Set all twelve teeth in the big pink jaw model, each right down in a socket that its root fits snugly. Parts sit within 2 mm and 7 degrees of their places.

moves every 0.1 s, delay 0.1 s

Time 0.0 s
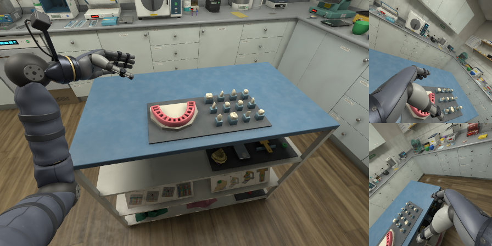C546 R605539302446552566584522550096t515488623i521606624m504606625r487607622l472604602e625542185 L461556366592535517520495402096t515512623i521394624m504394625r487393622l472396602e418609294

hold
B500500506
B500500520
L499500500 B500500538
R498500501 B500500553
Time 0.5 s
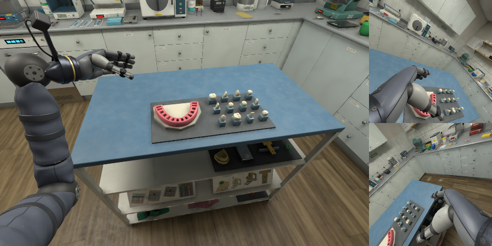C546 R605539302446552566584522550096t515488623i521606624m504606625r487607622l472604602e624542183 L461556366592535517520495402096t515512623i521394624m504394625r487393622l472396602e419609295

L497500500 B500500562
R498499501 B500500563
B500500557
B500500544
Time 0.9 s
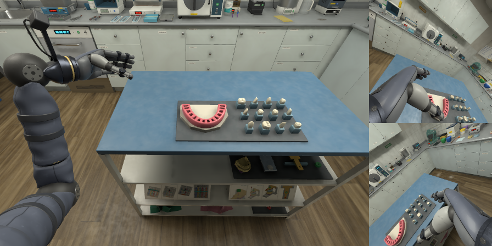C546 R605539302446552566584522550096t515488623i521606624m504606625r487607622l472604602e625542185 L461556366592535517520495402096t515512623i521394624m504394625r487393622l472396602e418609294

B500500526
L502500500
R502501498
hold
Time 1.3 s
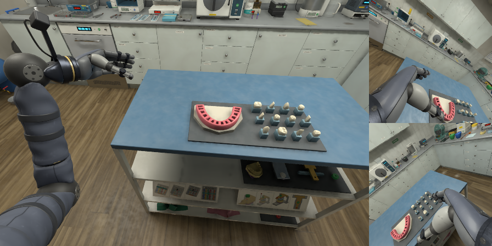C546 R605539302446552566584522550096t515488623i521606624m504606625r487607622l472604602e625542185 L461556366592535517520495402096t515512623i521394624m504394625r487393622l472396602e418609294

hold
hold
hold
hold
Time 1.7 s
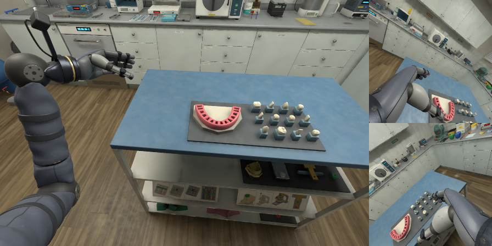C546 R605539302446552566584522550096t515488623i521606624m504606625r487607622l472604602e625542184 L461556366592535517520495402096t515512623i521394624m504394625r487393622l472396602e418609294

hold
Rm500499500
Ri498500500m500488501r500494501l500499500
Ri496500500m500457488r500467498l502482507
Ri495500500m502442464r502438474l505451500
Rm502455454r502444453l507437475
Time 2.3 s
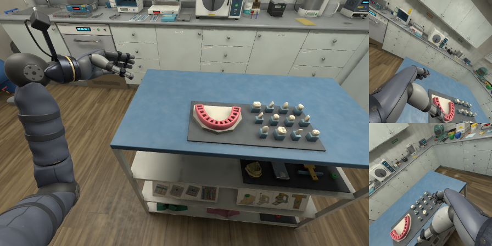C546 R605539302446552566584522550088t515488623i518605624m504577621r487585622l473594607e625542184 L461556366592535517520495402096t515512623i521394624m504394625r487393622l472396602e418609294

Ri498500500m502479465r503468451l505455455
Rl503483458
Rm500498493r500499491l500499479
Rm500500495r501500498l501500496
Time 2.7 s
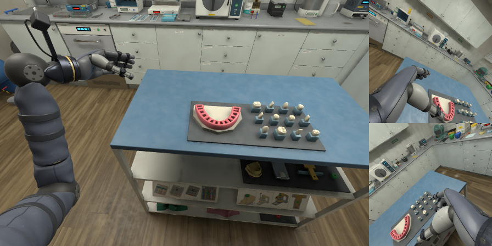C546 R605539302446552566584522550072t515488623i516605624m506544579r490540572l478538567e625542184 L461556366592535517520495402096t515512623i521394624m504394625r487393622l472396602e418609294

R499501502500499500500t500507501i499493501r500501496l501501498
R498503508500497500500t500512501i500489501r500501496
R497508517501495499500t500513501i500488501
R495513529502491499500t500513500i500487500l500500499
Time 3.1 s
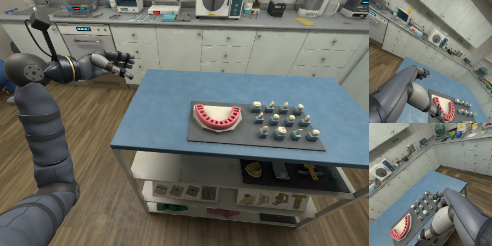C546 R605540303445552565583522552062t515494624i515598625m506544574r490540567l479539561e626542186 L461556366592535517520495402096t515512623i521394624m504394625r487393622l472396602e418609294

R492517539502487498500t500513500i500487500
R491520545502485498500t500513500i500487500
R490522548503485498500t500503500i500498500
R490522549503485498500t500506500i500495500m500500499r500500499l500500499
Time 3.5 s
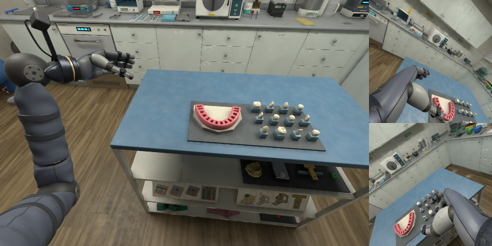C546 R601548320434552554571518568036t515512624i515581625m506544574r490540566l479539560e635543204 L461556366592535517520495402096t515512623i521394624m504394625r487393622l472396602e418609294

R489521549503485498500t500503500i500495500m501500500r500500499l501500500
R489521549503484498500i500495500r501500500l501500500
R490521549503484497500t500503500i500497500m500500501r500500501l500500501
R490521549503485497500i500498500r500500501l499500500
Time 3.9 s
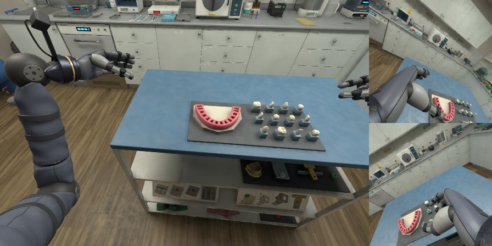C546 R596556338425552542555514582031t515515624i515577625m507544574r490540566l479539559e639547222 L461556366592535517520495402096t515512623i521394624m504394625r487393622l472396602e418609294

R489521549503485498500t500507499i500493499m500500498r499500498l500500499
R489522549503485498500t500501500i500499500m500500499r500500499l501500500
R489521549503484498500i500501500m500500501l501500500e488518559
R490521549503484497500m500500501r500500501
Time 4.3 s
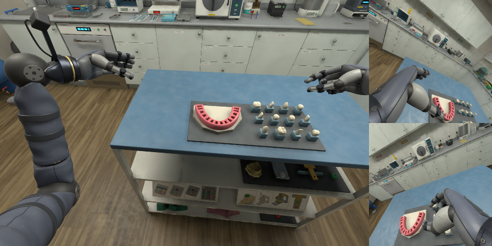C546 R591566361419553523532508594024t515519624i515573625m506544573r490540565l479539559e637557252 L461556366592535517520495402096t515512623i521394624m504394625r487393622l472396602e418609294

R490519547503486497500t500499500
R490518541502488498500
R492513532502490499500
R495508521502493499500
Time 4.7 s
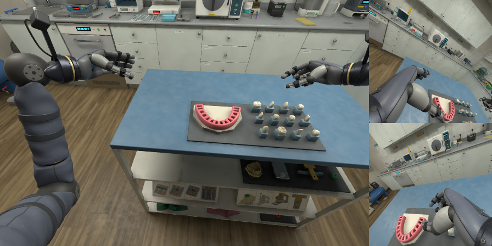C546 R587574377417555509514505599027t515517624i515575625m506544574r490540566l479539559e630562270 L461556366592535517520495402096t515512623i521394624m504394625r487393622l472396602e418609294

R497504511501497499500
R499501504
R500500500500500500500
hold
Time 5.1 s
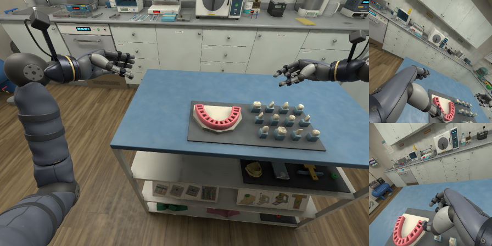C546 R585576383417556504507503600027t515517624i515575625m506544574r490540566l479539559e624564278 L461556366592535517520495402096t515512623i521394624m504394625r487393622l472396602e418609294

R500500500
R500500501500500499500
R499499502500500497500
R498499504500500494500
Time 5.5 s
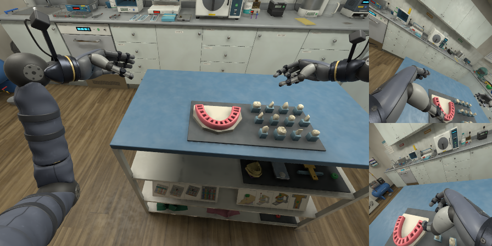C546 R585576383417556504507503600027t515517624i515575625m506544574r490540566l479539559e624564278 L461556366592535517520495402096t515512623i521394624m504394625r487393622l472396602e418609294

R497498507500500489500
R496498510499501485500
R495498512499501483500
R494502512499500482500
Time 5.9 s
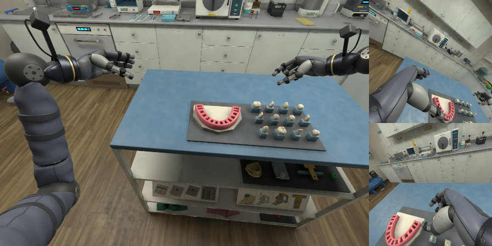C546 R584576387429570504508503600027t515517624i515575625m506544574r490540566l479539559e622559283 L461556366592535517520495402096t515512623i521394624m504394625r487393622l472396602e418609294

R494509512500500481500e491485513
R495519512500500481500
R495528513500501481500
R495535512499501483500
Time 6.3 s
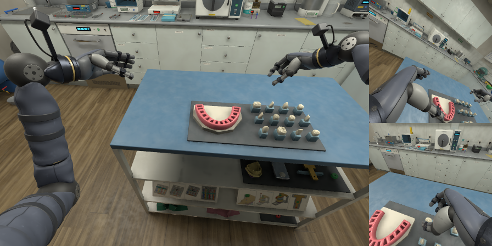C546 R583582392450587503509501600027t515517624i515575625m506544574r490540566l479539559e617555289 L461556366592535517520495402096t515512623i521394624m504394625r487393622l472396602e418609294

R496538509499500486500
R497538506500500489500
R499535504500501493500
R499528502
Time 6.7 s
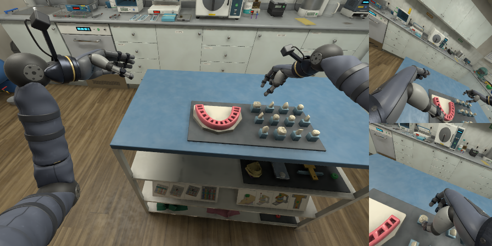C546 R582597395467594503509500600027t515517624i515575625m506544574r490540566l479539559e614557291 L461556366592535517520495402096t515512623i521394624m504394625r487393622l472396602e418609294

R500519500500500499500
R500511499
R500504500
hold
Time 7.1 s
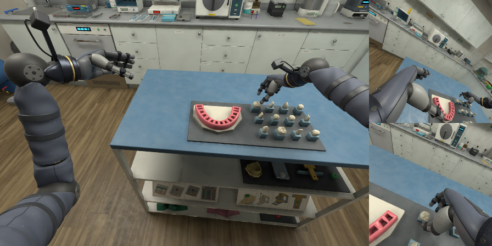C546 R582606396469595503510500600027t515517624i515575625m506544574r490540566l479539559e613561292 L461556366592535517520495402096t515512623i521394624m504394625r487393622l472396602e418609294

hold
hold
R499507501e499499501
R499513501
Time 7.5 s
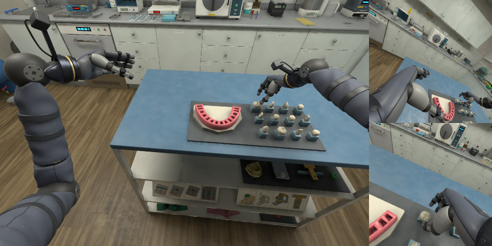C546 R582607396469595503510500600027t515517624i515575625m506544574r490540566l479539559e613561292 L461556366592535517520495402096t515512623i521394624m504394625r487393622l472396602e418609294

R499517501
R500517500t500504500i500497500
R500514500t500505500i500496500
R500509500t500505500
